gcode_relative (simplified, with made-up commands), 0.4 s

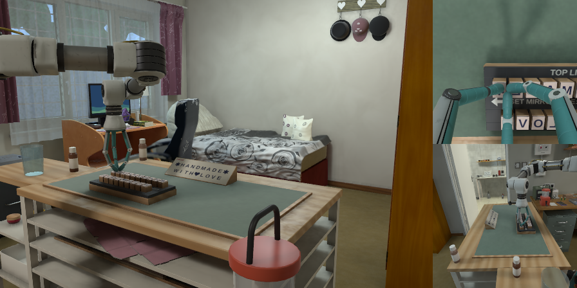R 402 -448 76, 0 0 -100, -96 -29 0, 4, tips 0 -8 202, 8 5 200, -4 7 200. Base. Camera -964 -631 398, 98 -14 -17, -14 -99 0

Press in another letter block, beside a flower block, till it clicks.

G91 G1 X-7.3 Y-6.4 Z-17.1 A0.0 B0.0 C0.0 S2.6
M100 (thumb) 0.0 1.6 -2.6
M100 (base) 0.3 -0.3 0.0
